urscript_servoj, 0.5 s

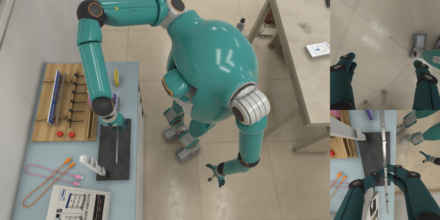R joints 120 35 -106 94 118 -64 -80, 430 -6 968, -4 1 -100, -87 49 4, 0, tips 0 -8 144, 12 9 146, -12 9 146. L joints 4 30 -69 40 -154 11 -41, 30 364 351, 0 0 -100, 2 -100 0, 126, tips 0 75 145, 12 -74 147, -12 -74 147. Torso joints 480. Base. Camera 452 364 1916, -23 -33 -92, -85 53 3
servoj([2.0914, 0.6165, -1.8516, 1.6344, 2.0613, -1.1194, -1.3932]) # right
rq_move(255) # right
set_thumb([0.000, -0.008, 0.144]) # right
set_index([0.012, 0.009, 0.146]) # right
set_middle([-0.012, 0.009, 0.146]) # right
servoj([0.0672, 0.5261, -1.2093, 0.7065, -2.6836, 0.2007, -0.7183]) # left
rq_move(0) # left
set_thumb([0.000, 0.075, 0.145]) # left
set_index([0.012, -0.074, 0.147]) # left
set_middle([-0.012, -0.074, 0.147]) # left
set_torso([0.480])
set_base([0.000, 0.000, 0.0000])

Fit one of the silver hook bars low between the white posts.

servoj([2.0313, 0.5091, -1.8306, 1.3234, 2.0975, -1.2098, -1.5708]) # right
set_thumb([0.000, 0.020, 0.126]) # right
set_index([0.012, -0.017, 0.132]) # right
set_middle([-0.012, -0.017, 0.131]) # right
servoj([0.0669, 0.5261, -1.2076, 0.7058, -2.6853, 0.1992, -0.7179]) # left
